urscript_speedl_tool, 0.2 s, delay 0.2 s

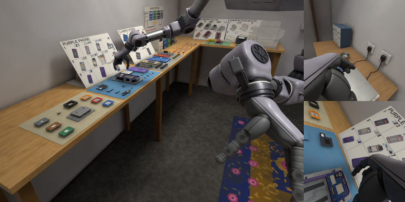R -207 383 1187, -1 99 14, -99 1 -15, 41, tips 15 8 124, 24 86 125, 5 43 74, -11 40 66, -27 38 59. L 169 252 200, -48 75 -45, -73 -5 69, 96, tips 15 12 123, 26 -105 124, 5 -106 125, -16 -106 122, -40 -102 103. Base. Camera 457, 0 48 88, 100 1 0

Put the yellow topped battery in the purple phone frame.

speedl(in_tool([-0.035, -0.043, 0.005, -0.27, -0.19, -0.89]), a=5) # right
rq_move(142) # right
set_thumb([0.000, 0.000, 0.000]) # right
set_index([0.000, 0.000, 0.000]) # right
set_middle([0.000, 0.000, 0.000]) # right
set_ring([0.000, 0.000, 0.000]) # right
set_little([0.000, 0.000, 0.000]) # right
speedl(in_tool([0.000, 0.000, 0.000, 0.00, 0.00, 0.00]), a=5) # left
rq_move(0) # left
set_thumb([0.000, 0.000, 0.000]) # left
set_index([0.000, 0.000, 0.000]) # left
set_middle([0.000, 0.000, 0.000]) # left
set_ring([0.000, 0.000, 0.000]) # left
set_little([0.000, 0.000, 0.000]) # left
set_base([0.000, 0.000, 0.00])
